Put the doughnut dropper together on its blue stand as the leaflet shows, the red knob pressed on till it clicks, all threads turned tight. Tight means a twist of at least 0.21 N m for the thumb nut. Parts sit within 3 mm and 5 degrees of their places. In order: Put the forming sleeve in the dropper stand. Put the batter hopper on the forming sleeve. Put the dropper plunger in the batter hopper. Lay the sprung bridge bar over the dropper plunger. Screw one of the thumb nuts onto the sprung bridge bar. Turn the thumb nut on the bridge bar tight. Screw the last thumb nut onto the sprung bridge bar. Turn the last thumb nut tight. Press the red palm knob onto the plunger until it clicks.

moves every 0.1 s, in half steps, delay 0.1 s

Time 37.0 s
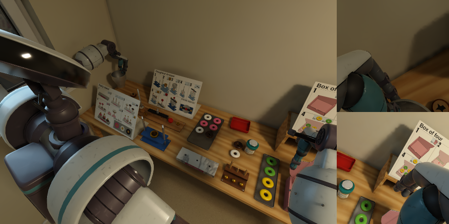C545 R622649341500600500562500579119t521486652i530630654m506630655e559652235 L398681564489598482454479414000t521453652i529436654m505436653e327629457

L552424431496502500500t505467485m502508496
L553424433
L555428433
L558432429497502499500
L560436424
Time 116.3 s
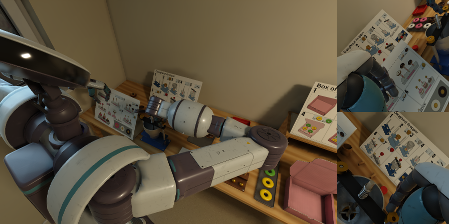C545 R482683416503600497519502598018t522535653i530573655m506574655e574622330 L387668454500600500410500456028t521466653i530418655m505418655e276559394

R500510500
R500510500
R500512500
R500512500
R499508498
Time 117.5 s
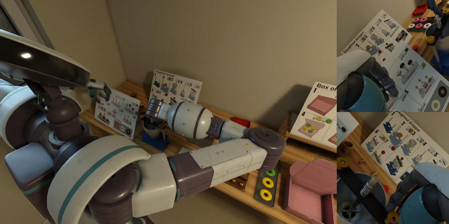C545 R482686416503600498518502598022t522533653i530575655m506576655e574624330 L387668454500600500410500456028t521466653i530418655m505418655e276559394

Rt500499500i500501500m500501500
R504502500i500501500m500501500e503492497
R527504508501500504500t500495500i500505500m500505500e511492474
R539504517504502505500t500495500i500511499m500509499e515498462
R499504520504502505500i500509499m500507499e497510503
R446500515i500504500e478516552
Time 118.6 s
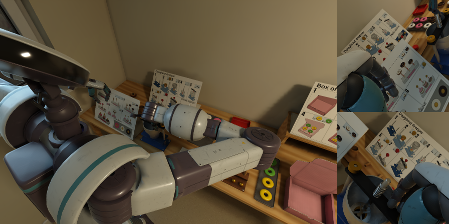C545 R479687413501600500518500598038t522529653i530584655m506591656e576624324 L386668455500600499410500456028t521466653i530418655m505418655e276559394

R542502541t500502500m500494499e503488497
R479502549i499495499m500499500e482502552
R431500532t500501500i500499500e471516577
R423498490e476520557
R451498459t506509499e490516517
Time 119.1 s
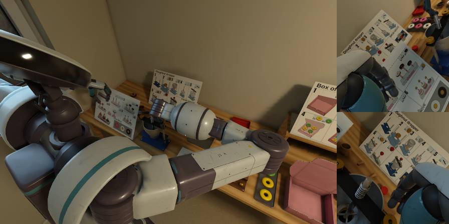C545 R479687419500600499518501598037t519526654i530584655m506584654e573625332 L387668454499600500410499456028t521466653i530418655m505418655e277559394

R521500451t502504500e517496452
R578500469t500501500e534480413
R581502508e525480438
R541502542m500494498e503490497
R478500548i499496499m500499500e482502552
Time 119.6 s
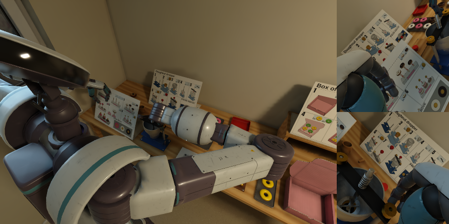C545 R487687415500600500518500598032t522532653i530585655m506584654e577623323 L387668454500600500410500456028t521466653i530418655m505418655e276559394

R432502530e471514577
R425502490e475520555
R451498459t507509499e490516517
R519498451t502503500e518498454
R578502469e534482413
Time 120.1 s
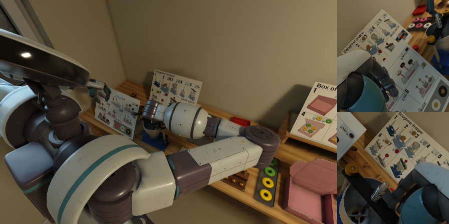C545 R476687413500600500518500598034t522532653i530584655m506589656e574626330 L386668455500600499410500456028t521466653i530418655m505418655e276559394

R581502508e525478438
R542502541t499500500m500494498e503488497
R478502548m500499499e482504551
R432502530e470516575
R425500490t504502500e475520555
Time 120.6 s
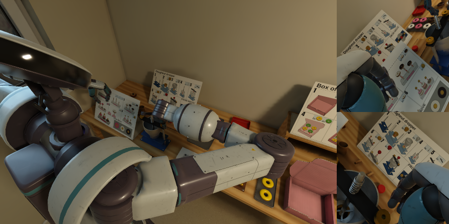C545 R481687418500600499518501598039t515524654i530584655m506584654e574624330 L387668454499600500410499456028t521466653i530418655m505418655e276559394

R451500459t507509499e490516517
R520498453t502503499e518496454
R578498469e534480413
R580502506t500499500e525480438
R542504541m500494499e503490497
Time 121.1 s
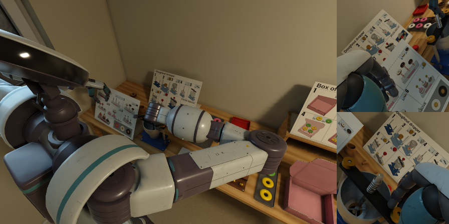C545 R484687412500600500518500598035t522532653i530590655m506586655e577623322 L386668454500600500410500456028t521466653i530418655m505418655e276559394

R479502549i500496499m500499500e482504552
R432502530e471516577
R423500490e475518555
R451498459t506509499i500501500e490514517
R521498451t501504500e517496452
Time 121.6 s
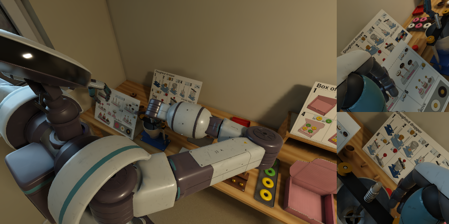C545 R475687415500600500518500598032t522531653i530584654m506584654e572625333 L386668455500600500410500456028t521466653i530418655m505418655e276559394

R577502467t500501500e536482412
R581502508e525480438
R542502541m500494498e503490497
R478502548i499495500m500499500e482504551
R432500530i500499500e471514577
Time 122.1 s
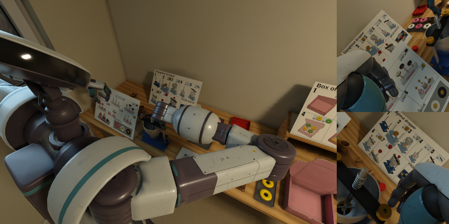C545 R487687417500600500518500598032t522532653i530585654m506584654e576623326 L387668454499600500410499456028t521466653i530418655m505418655e277559394

R423500490e476518557
R451500459t506509500e490516517
R522498452t502503500e517496452
R578500469t500501500e535480410
R581502508e525480438
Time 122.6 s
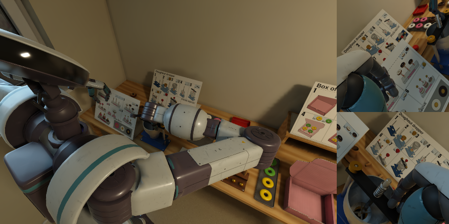C545 R482687412500600500518500598035t522532653i531587655m506589656e576624324 L386668455500600500410500456028t521466653i530418655m505418655e276559394

R542502541m500494498e503490497
R478502548t500499500i499496500m500499500e482504552
R430500530i500499500e471514577
R423500490t504502500e475518555
R451500459t507509500e490514517
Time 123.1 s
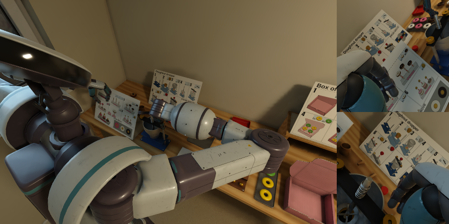C545 R477687418500600499518501598035t520529654i530584655m506584655e573625333 L387668455500600500410499456028t521466653i530418655m505418655e276559394

R521498451t502504500e518498454
R578500469t500501500e536482412
R583502508m499495498e525480438
R542502541m500494498e503488497
R478502548e482504551
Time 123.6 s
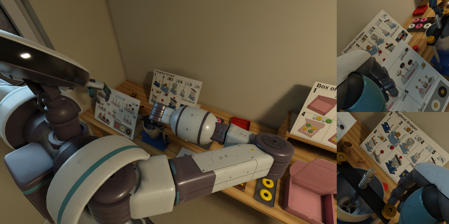C545 R487687415500600500518500598032t522532653i530585655m506584654e577622323 L387668454500600500410500456028t521466653i530418655m505418655e277559394

R430498530m500499500e471514577
R423498490m500501500e475518555
R451500459t507509499m500501500e490516517
R522498452t502503499e517496452
R577502467e536482412
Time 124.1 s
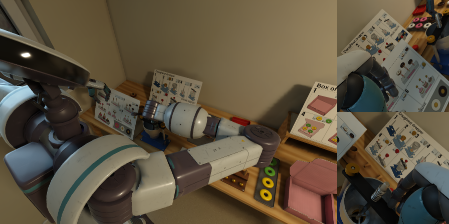C545 R475687414500600500518500598032t522532653i530584655m506585654e574625330 L386668455500600500410500456028t521466653i530418655m505418655e276559394

R581502508t499499500m499495499e525478438
R542502541m500494499e503490497
R479500549i499495499e482502552
R432502530i500499500m500499500e471514577
R425500490m500501500e475518555
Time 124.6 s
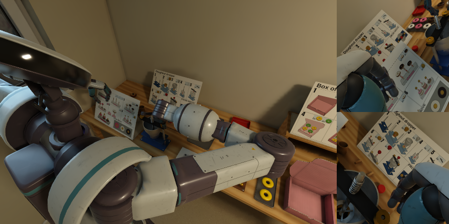C545 R481687418500600499518501598039t516524654i530584654m506584654e574623330 L387668454499600500410499456028t521466653i530418655m505418655e277559394

R451498459t507509500m500501500e490516517
R519498451t502504500e518498454
R575500466t500501500e535482415
R557502496m499495499e519486451
R503502518m499493498e495500515
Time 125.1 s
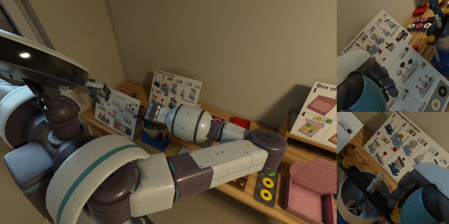C545 R484687412500600500518500598035t521532653i531590656m506586655e577623323 L387668454500600500410500456028t521466653i530418655m505418655e276559394

R480500521i499493499m500498500
Ri499495499
Ri500499500
hold
Ri500501500
